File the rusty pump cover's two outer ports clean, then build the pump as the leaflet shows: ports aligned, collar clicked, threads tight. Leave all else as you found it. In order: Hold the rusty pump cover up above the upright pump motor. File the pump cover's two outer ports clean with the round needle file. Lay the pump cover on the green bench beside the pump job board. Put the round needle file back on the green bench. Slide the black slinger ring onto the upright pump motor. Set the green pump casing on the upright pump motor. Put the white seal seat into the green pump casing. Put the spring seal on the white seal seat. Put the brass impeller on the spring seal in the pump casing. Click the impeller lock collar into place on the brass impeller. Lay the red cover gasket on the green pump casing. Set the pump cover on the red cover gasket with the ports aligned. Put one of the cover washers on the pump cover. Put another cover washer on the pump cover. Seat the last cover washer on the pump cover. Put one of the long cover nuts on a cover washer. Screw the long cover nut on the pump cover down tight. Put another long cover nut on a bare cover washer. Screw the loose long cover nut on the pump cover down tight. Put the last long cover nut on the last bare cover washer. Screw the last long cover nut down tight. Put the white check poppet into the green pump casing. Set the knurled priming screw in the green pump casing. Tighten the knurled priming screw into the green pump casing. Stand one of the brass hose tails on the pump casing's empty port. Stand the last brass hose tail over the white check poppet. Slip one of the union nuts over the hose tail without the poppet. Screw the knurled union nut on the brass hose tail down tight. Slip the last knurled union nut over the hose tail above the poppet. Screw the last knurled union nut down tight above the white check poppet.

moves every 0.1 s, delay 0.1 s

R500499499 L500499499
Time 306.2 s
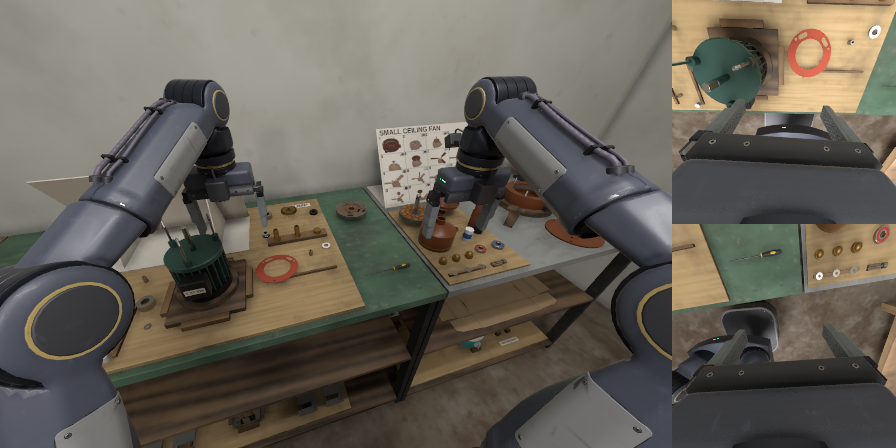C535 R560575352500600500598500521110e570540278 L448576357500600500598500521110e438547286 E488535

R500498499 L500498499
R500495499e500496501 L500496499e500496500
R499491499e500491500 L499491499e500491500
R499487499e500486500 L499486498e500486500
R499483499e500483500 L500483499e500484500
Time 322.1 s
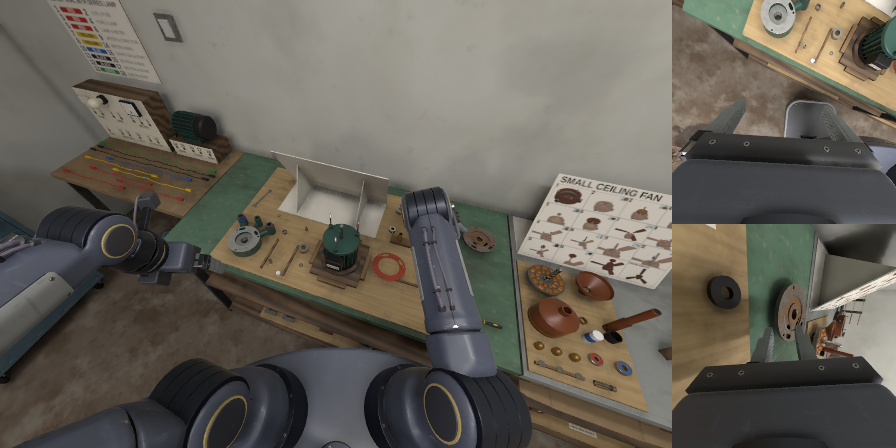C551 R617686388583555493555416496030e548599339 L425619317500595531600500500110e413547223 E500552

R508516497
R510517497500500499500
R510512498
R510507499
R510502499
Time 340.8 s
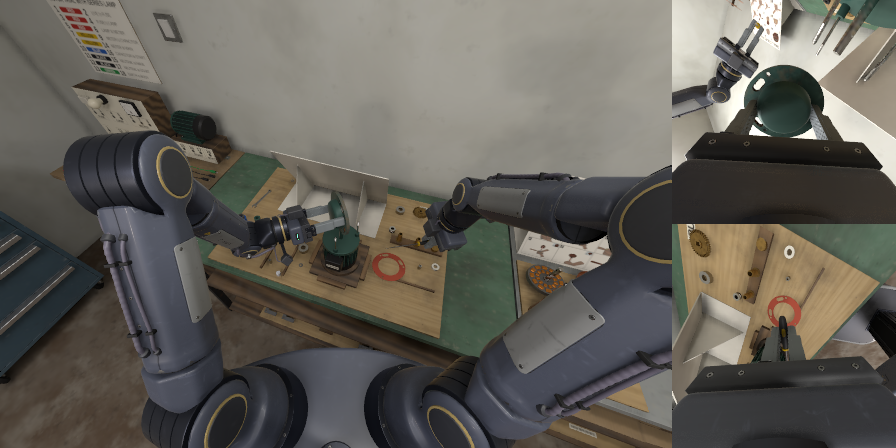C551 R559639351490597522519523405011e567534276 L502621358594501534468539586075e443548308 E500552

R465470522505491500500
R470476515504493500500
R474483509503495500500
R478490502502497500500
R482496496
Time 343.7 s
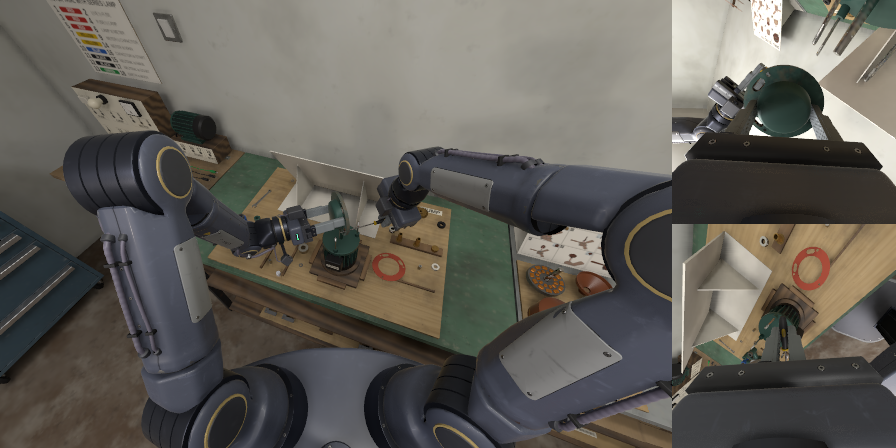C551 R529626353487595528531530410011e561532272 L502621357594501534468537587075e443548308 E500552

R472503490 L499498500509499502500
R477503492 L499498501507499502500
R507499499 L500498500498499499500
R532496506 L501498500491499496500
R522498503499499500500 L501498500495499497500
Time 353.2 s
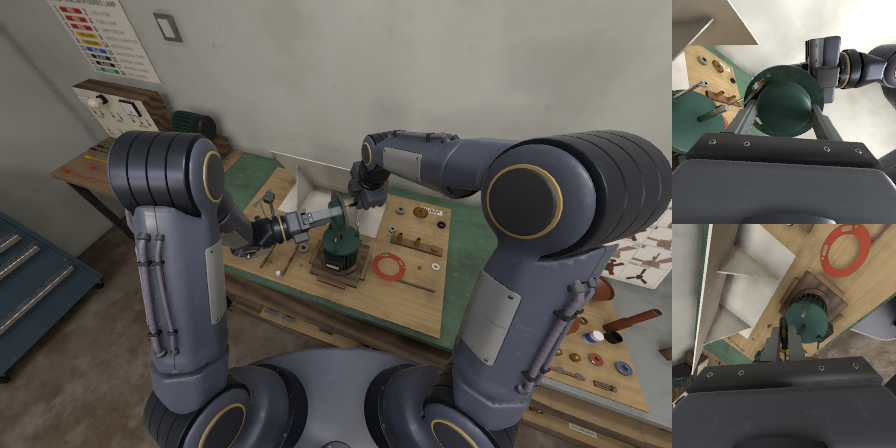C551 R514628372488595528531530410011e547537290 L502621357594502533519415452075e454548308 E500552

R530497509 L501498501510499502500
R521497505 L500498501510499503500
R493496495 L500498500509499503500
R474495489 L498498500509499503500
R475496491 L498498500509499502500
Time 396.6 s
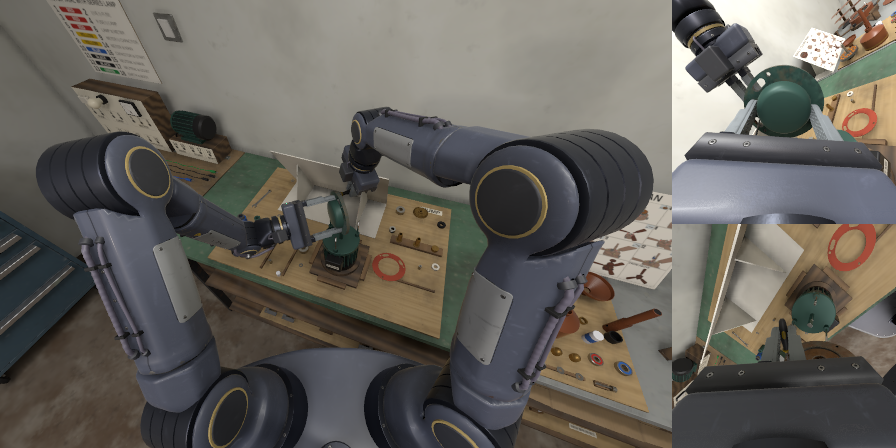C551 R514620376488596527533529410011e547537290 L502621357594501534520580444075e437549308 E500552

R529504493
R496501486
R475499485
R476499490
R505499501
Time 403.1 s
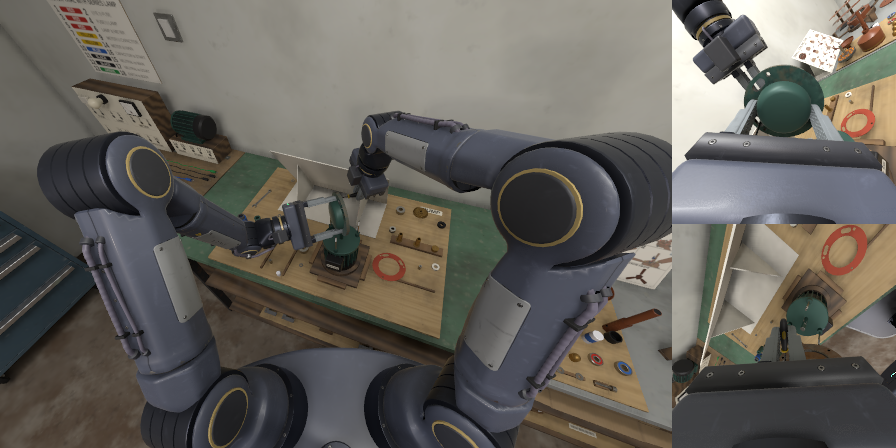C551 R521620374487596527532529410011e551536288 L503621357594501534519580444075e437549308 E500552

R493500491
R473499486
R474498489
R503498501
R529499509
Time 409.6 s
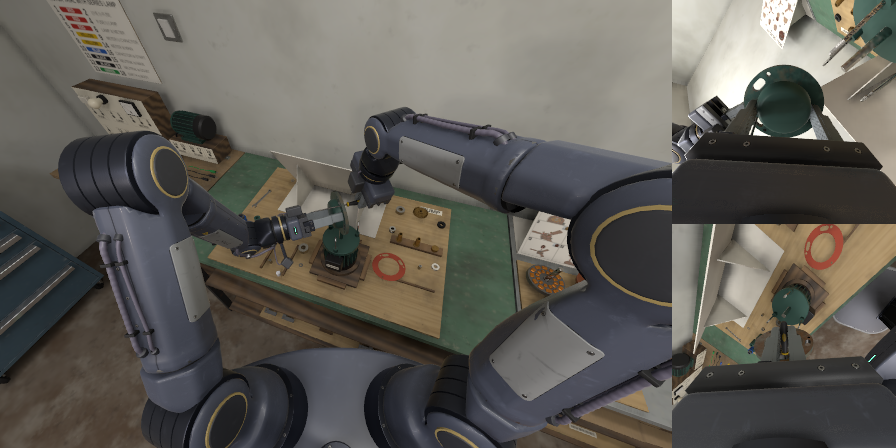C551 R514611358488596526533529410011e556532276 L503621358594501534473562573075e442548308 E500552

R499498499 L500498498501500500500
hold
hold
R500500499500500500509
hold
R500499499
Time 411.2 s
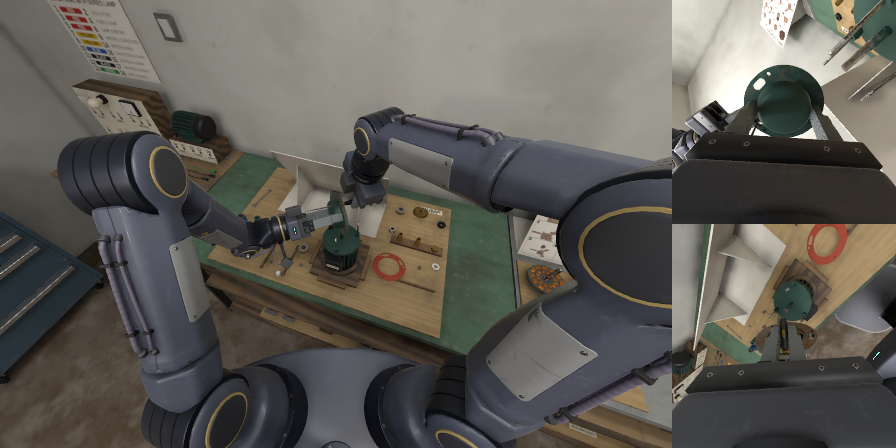C551 R511611358488595527532530410012e554532275 L502621357594500534473562574075e442548308 E500552

hold
hold
hold
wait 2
R499499498500499500490
hold
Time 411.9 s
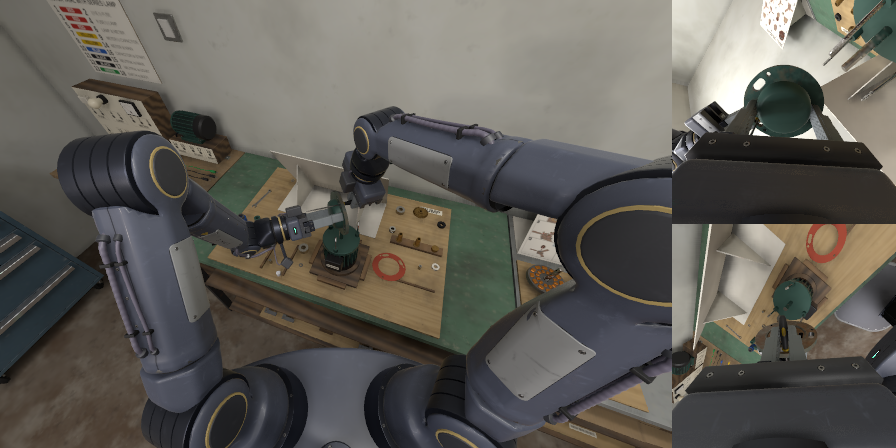C551 R511611358487596527532529410012e554532276 L502621357594500534473562574075e442548308 E500552

hold
hold
hold
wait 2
R535502501 L502499499503500501500
R564505502 L502499499507500502500
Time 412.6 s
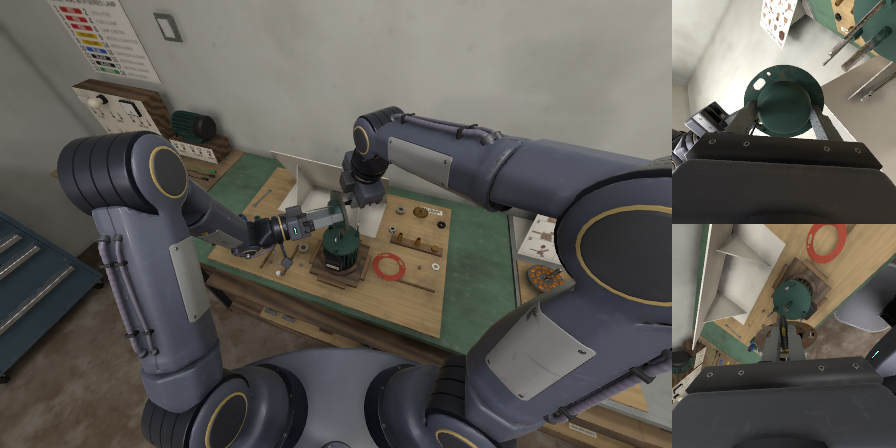C551 R512611358487596526533529410011e557532275 L502621357594501534473562574075e442548308 E500552

R545505496 L502498499509500503500
R503503487 L500498500509499503500
R476502484 L496497501508499502500
R476502486 L497497501508499502500
R505502496 L499497502508498502500
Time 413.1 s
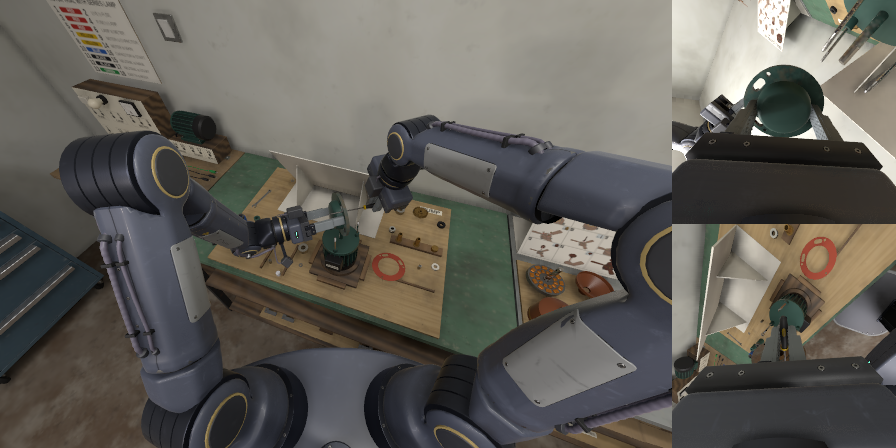C551 R522613355487595528531530410011e561532272 L502621357595501533471547583075e442548308 E500552

R531503504 L501497502508498502500
R523503500 L500498501508499502500
R495503490 L498498501508499502500e504500501
R475502485500499499500 L497498501508499502500
R476502486 L498497501508499502500
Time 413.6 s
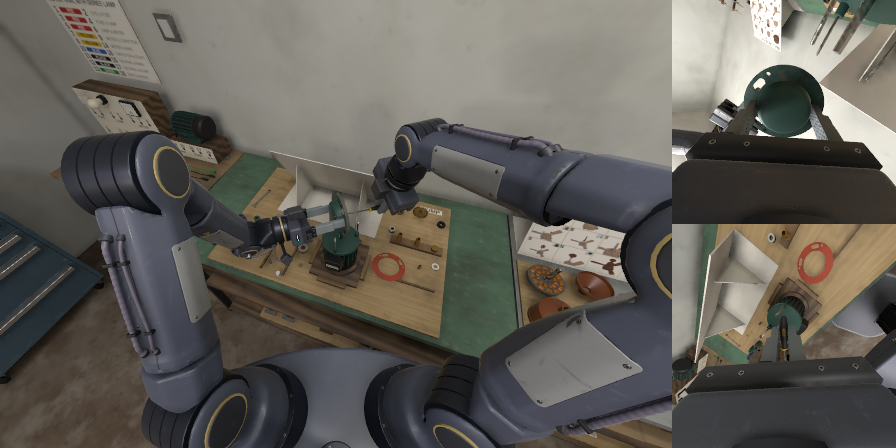C551 R525614354487595528531530410011e563532271 L502621357594501533468532589075e443548308 E500552

R505503496 L499497502508498502500
R531504505 L500498502508498502500
R522505500 L500498501508499502500
R494504491 L499498501509500502500
R476502485 L498497500509499502500
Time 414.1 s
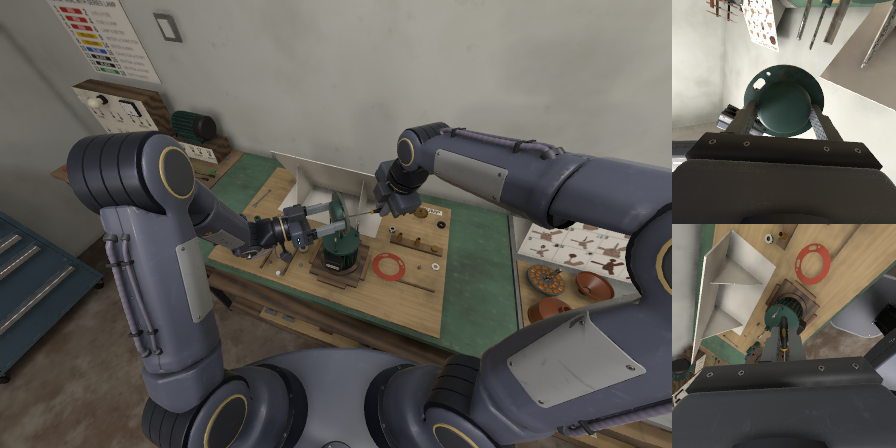C551 R528616354487595527531530410011e564532270 L502621357594501533467517593075e443548308 E500552

R476502487 L498497501508498502500
R504504498 L499497502508499503500
R526505504 L503496503509498502500
R521505500 L502497502509498502500
R499504492 L495500500509499503500
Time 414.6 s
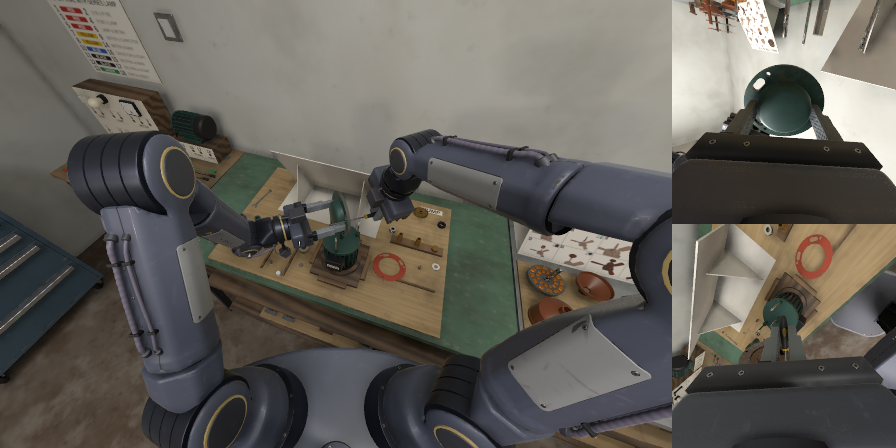C551 R528618353485595527532531410012e565532270 L504621357594501534466499594075e444548308 E500552

R481503488e489498499 L491499500509499503500
R477502490 L497497498509500502500
R494502497 L500498499507500502500
R504501500
hold
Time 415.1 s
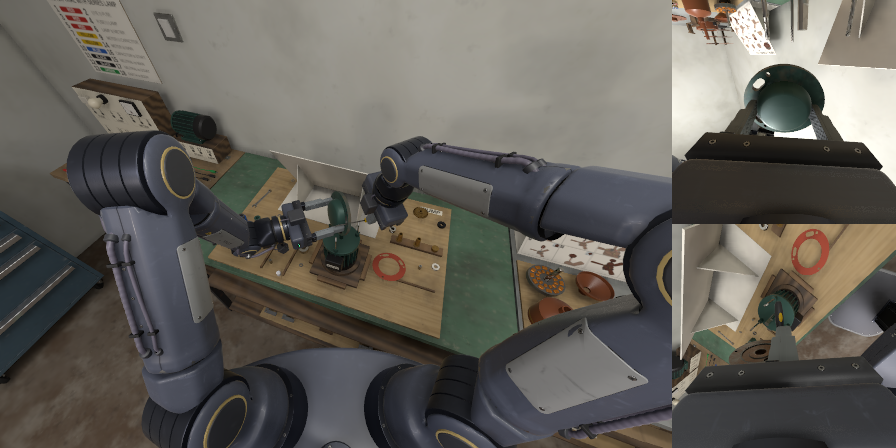C551 R523619350487596527532529410000e563532270 L502621358594501534466485593075e445548308 E500552

hold
L500499498500501500500
hold
hold
hold
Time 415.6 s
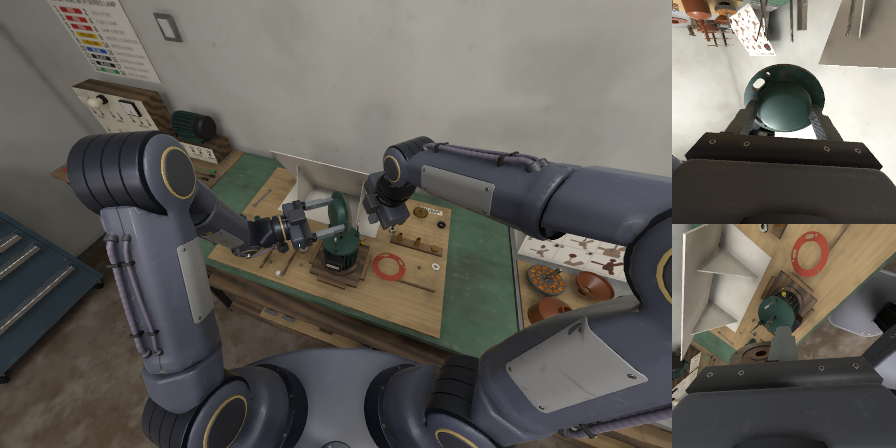C551 R523619350487596527532529410000e563532270 L502621358594502534467485593075e445548308 E500552

hold
hold
hold
hold
hold
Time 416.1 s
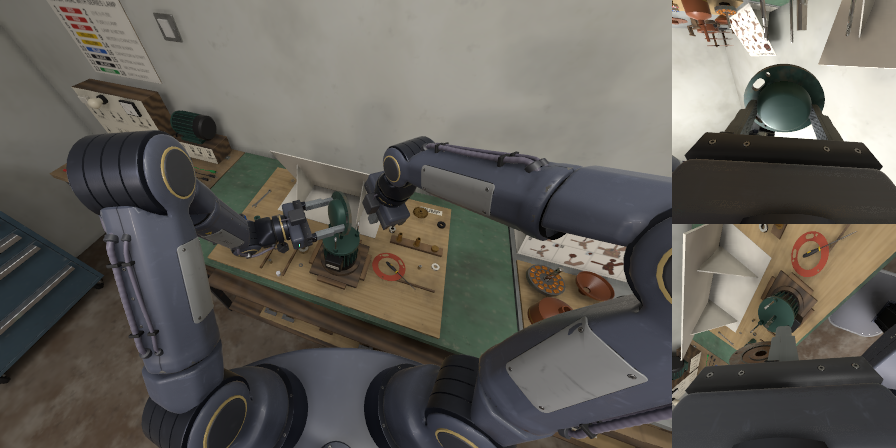C551 R523619350487596527532529410000e563532270 L502621358594502534467485593075e445547308 E500552

R511499503500500500526
R522501507500499499500
R527508508500494498500
R526516508500487496500
R520526506500478493500
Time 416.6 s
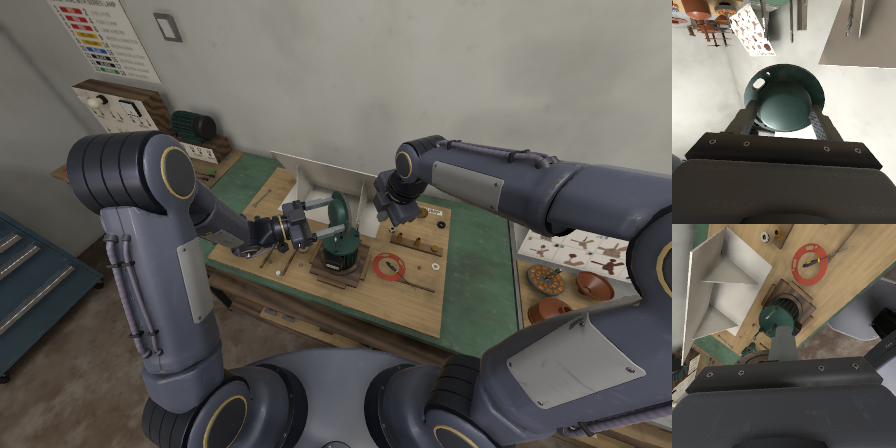C551 R532622353488596526538528412011e564533272 L502621358594502534467485593075e444547308 E500552

R513533503499472491500
R510536501499469490500
R510537501499467491500
R509536501499468492500
R509536501498468492500
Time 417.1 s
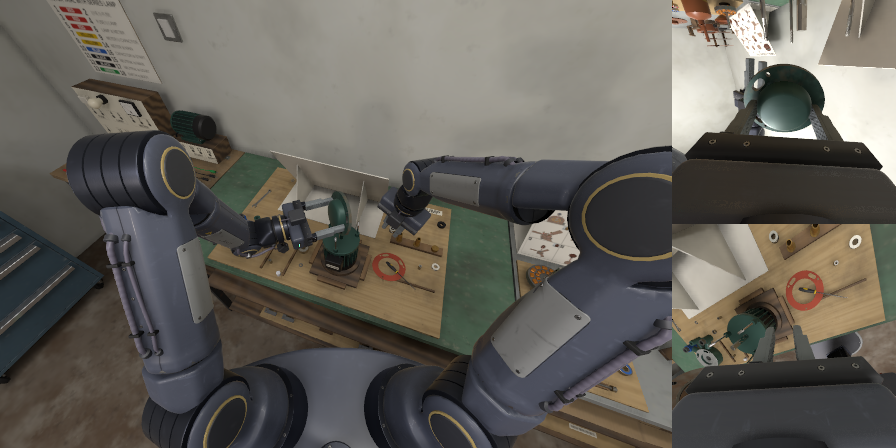C551 R539640355491598518582517445026e562536286 L502621358594502534467485593075e445547308 E500552

R509536501498468493500
R509537501498468494500
R509538501498467494500
R509536501497467494500
R509536501497467495500
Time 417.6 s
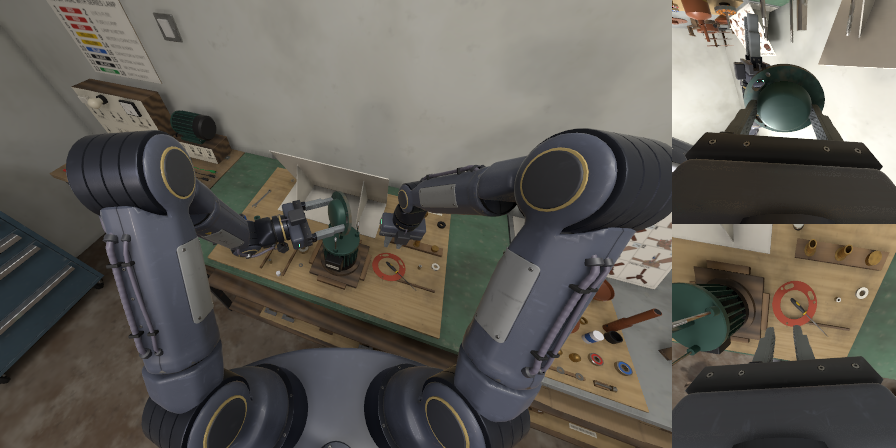C551 R544660356495599509600505501026e562545302 L502621357594502534467485593075e444547308 E500552

R509536501497468496500
R508533502497471497500
R507530501497474497500
R506522500498480498500
R505516499498485499500
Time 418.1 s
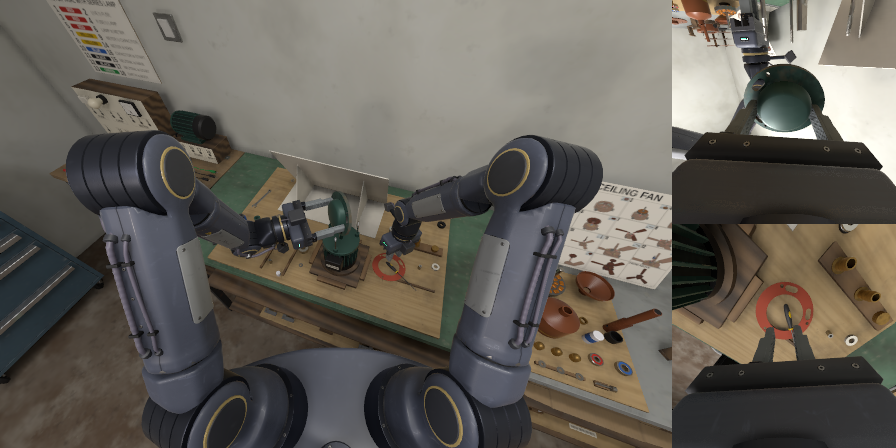C551 R548678357499600501586500552026e565556315 L502621357594502534467485593075e444547308 E500552

R502508500499492499500 L500498499
hold
R500499499
hold
hold
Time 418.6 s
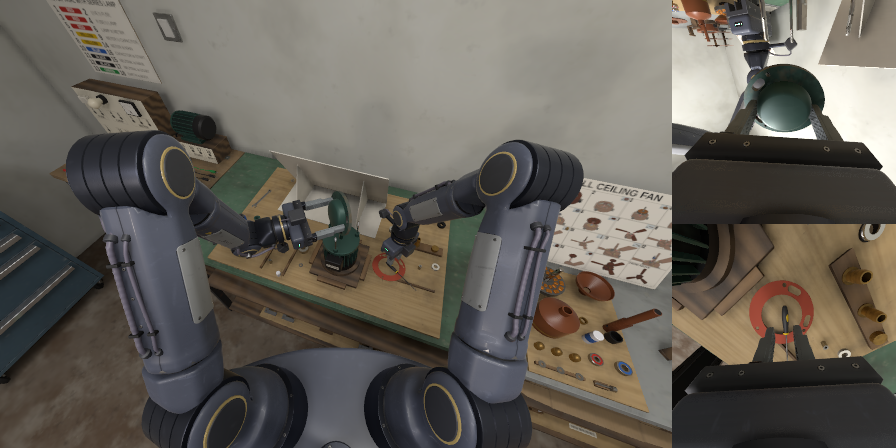C551 R549682358500600500580500560026e565558317 L502621358594502534467485593075e444547308 E500552

hold
R500511500500501500497
R500522501500502500500
R500524501500502500500
R500520501501502500500
R500516500
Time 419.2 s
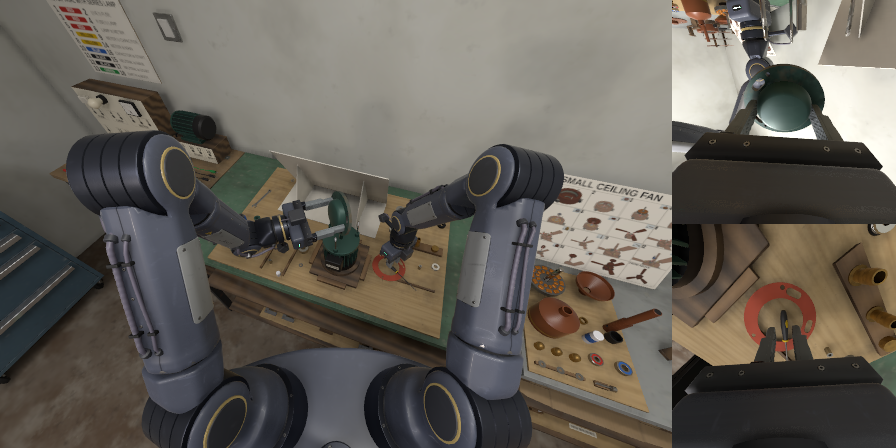C551 R549690358500600500581500558023e564564322 L502621358594502534467485593075e444547308 E500552

R500513499
R500509499
R500506499
hold
R500501499500500500477
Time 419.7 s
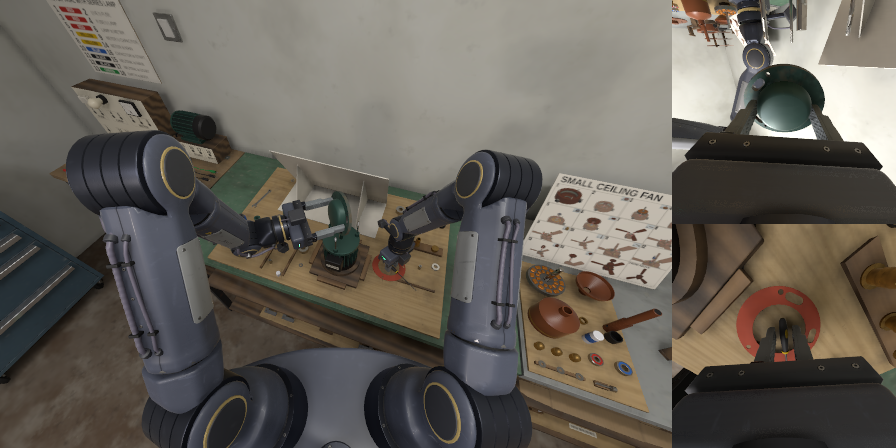C551 R549695358500600500582500558023e563567325 L502621358594502534467485593075e444547308 E500552

hold
hold
hold
hold
hold
hold
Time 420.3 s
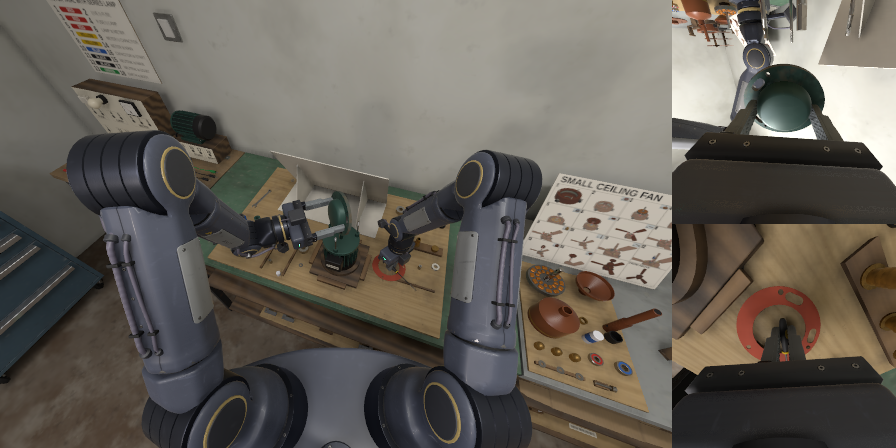C551 R549695358500600500582500558011e563567325 L502621358594502534467485593075e445547308 E500552

hold
R500489499 L500498499514500504500
R499476499500502500500 L500498499528500509500
R498466500502512501500 L500498498533501512500
R498464500504523501500 L500498498533501512500
R498461501505531502500 L500498498533501511500e508501502
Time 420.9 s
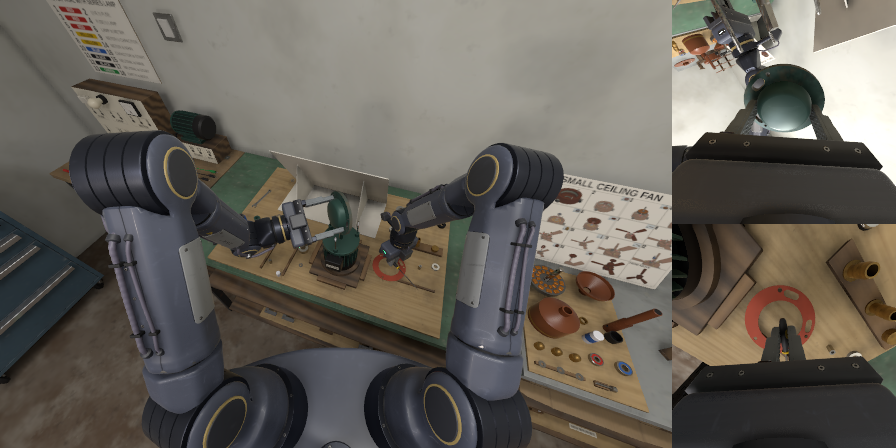C551 R549683359499600503591499542011e562558317 L502621358594502534473442577075e445547308 E500552

R497460500505533502500 L500499499530501510500
R497459500505534503500 L500499499520500507500
R497460501505534504500
R497460501505534505500
R497459501505535505500
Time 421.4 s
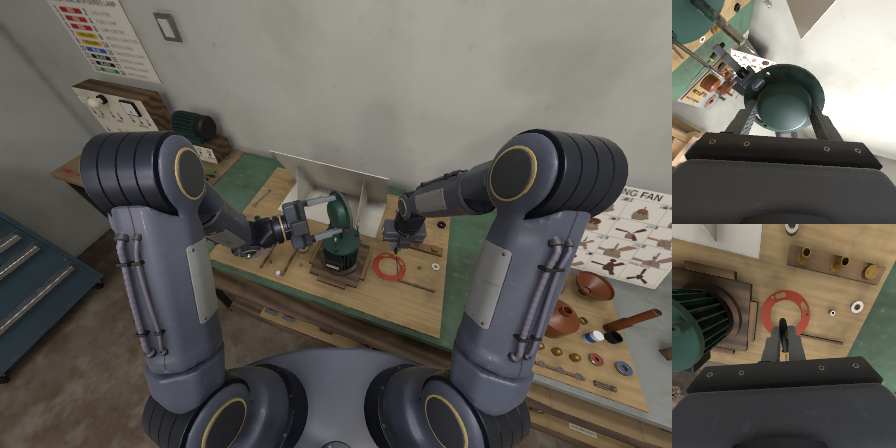C551 R547662360498599514598505481011e558544302 L502621357594502534481420556075e448547308 E500552

R497459501505535506500
R497459501505534507500
R497460501504534508500
R497460501504534508500
R497461501505532508500
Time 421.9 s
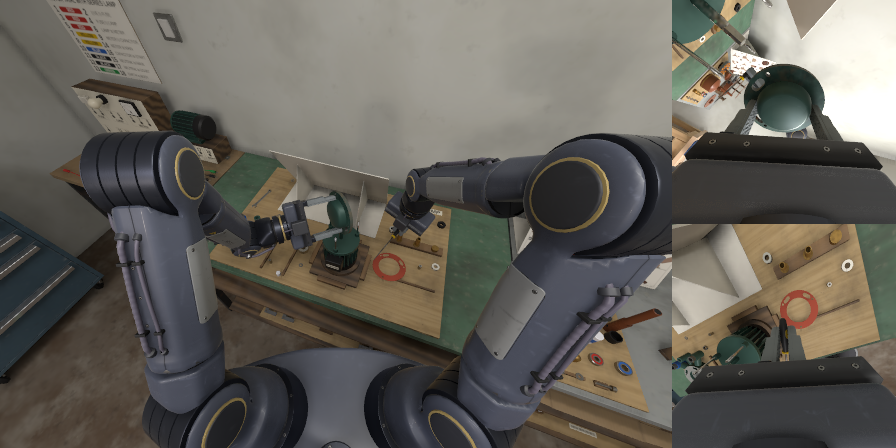C551 R546640361497597524566520427011e557535285 L502621358594502534481420556075e447547308 E500552

R497465500504529508500
R495473499503523507500
R492480498502517505500
R488489496502509503500
R486494494
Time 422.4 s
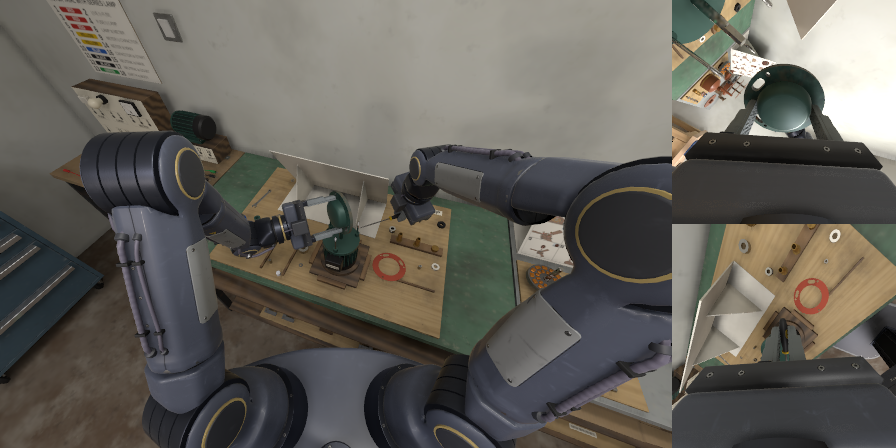C551 R542627360497595530532530410011e557532275 L502621358594502534481420556075e448548308 E500552

R490498495500500500500
hold
hold
hold
hold
hold
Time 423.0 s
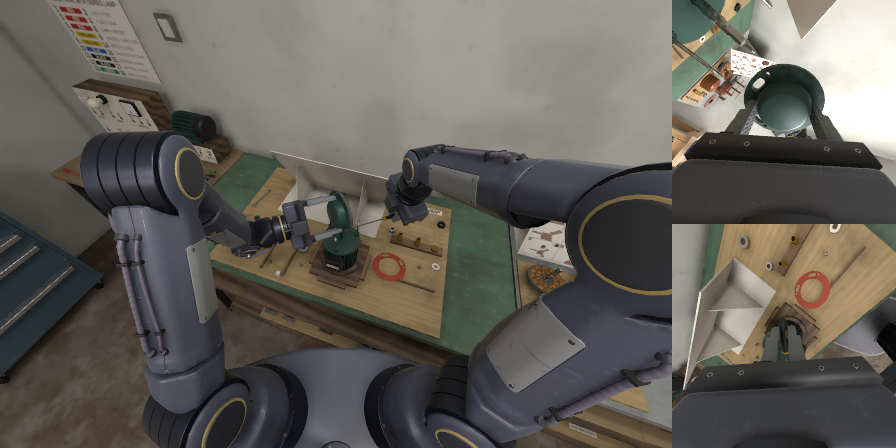C551 R539627359497595530532530410011e556532275 L502621358594502534481420556075e448547308 E500552

L501498499
hold
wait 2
R498500499
R496501499
R495500499
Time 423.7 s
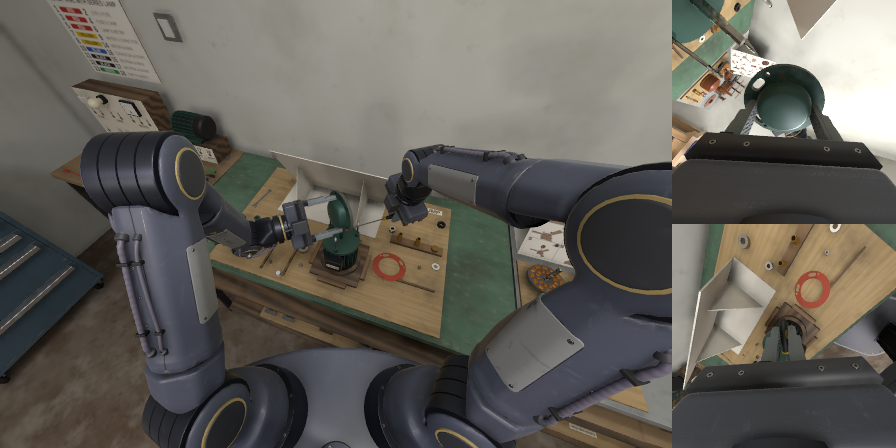C551 R539627360497595530532530410011e556532275 L503621358594502534481420556075e448547308 E500552

R494499498
R494499497
R495499496
R497499497
hold
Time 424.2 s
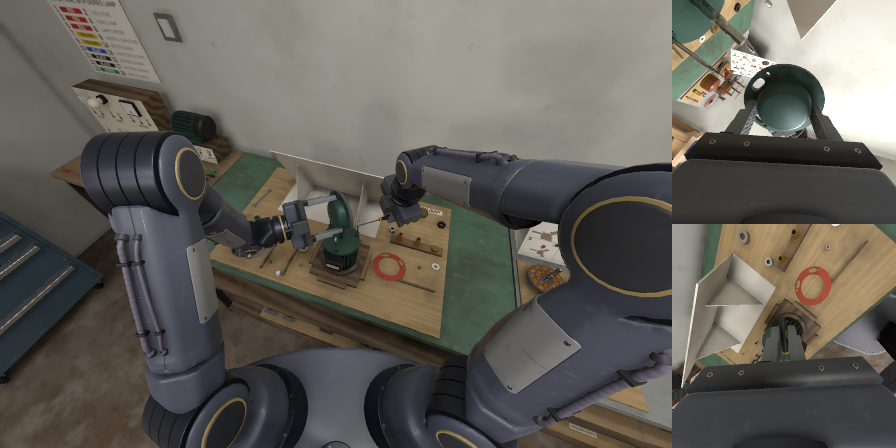C551 R536627359497595530532530410011e555532275 L503621358594502534481420556075e448547308 E500552

hold
R492502492
R483503485
R477501482 L500498498497500498500
R475498483 L500498499494500497500
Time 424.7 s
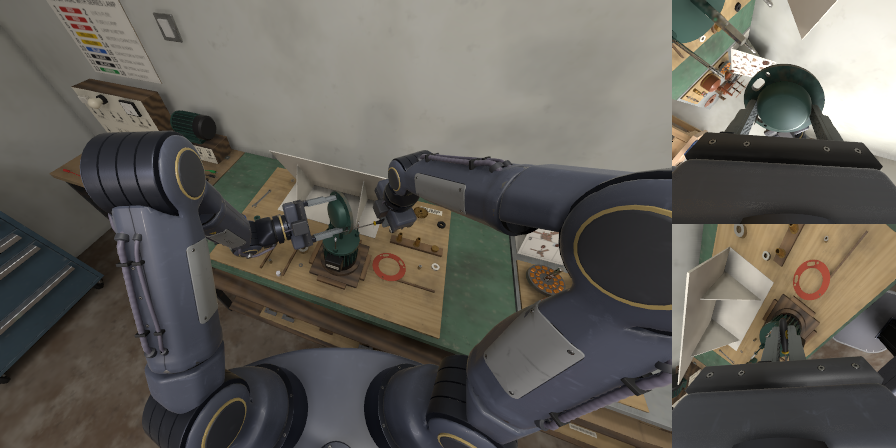C551 R530628355497595531531530410011e553532273 L503621357594502534481421558075e448547308 E500552

R474497485 L500498500492499496500
R479497490 L500498501494499497500
R505500502 L500498501503499500500
R530504512 L500497501510499503500
R522503505 L500498501506499502500
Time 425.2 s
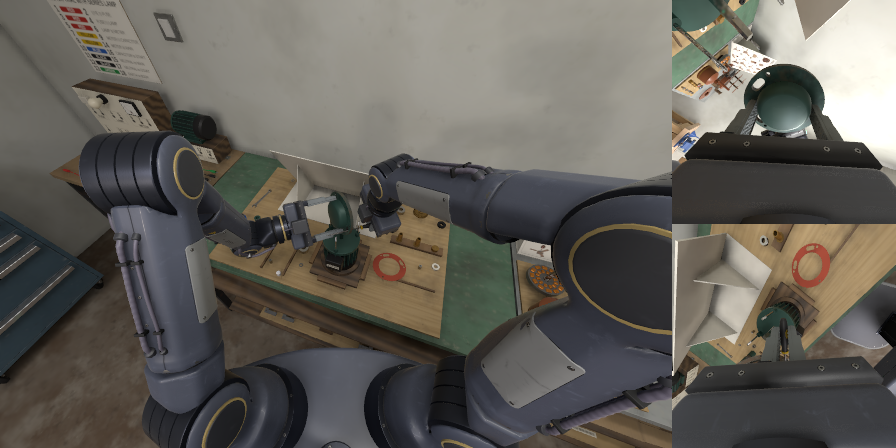C551 R528628354497595530532529410011e553532273 L503621357594502534480422560075e448548308 E500552

R493499492 L500498500498500498500
R475496486 L499498499493499496500
R473495488 L499498500493499496500
R483497492 L500497501496499498500
hold
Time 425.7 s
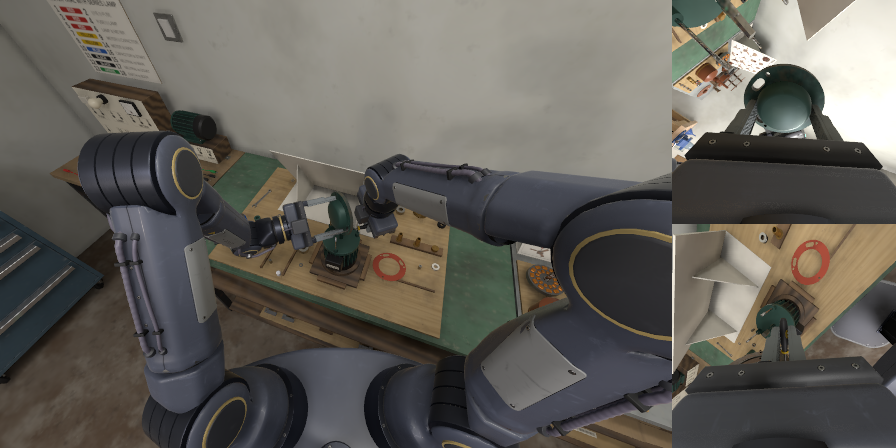C551 R520627351497595531531530410011e550531271 L503621357595502533479428566075e447548308 E500552

L500498501500498499500
L500498501
hold
R504500499 L500498501502499500500
R522503507 L500498501508499502500
